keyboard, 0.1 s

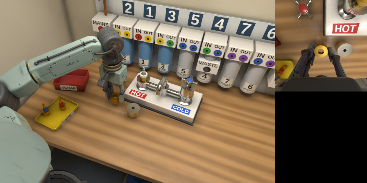R -80 628 583, 0 100 0, 89 0 -45, 39. Camera 689, 1 72 69, 100 -1 0

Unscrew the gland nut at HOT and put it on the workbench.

> f8 x39
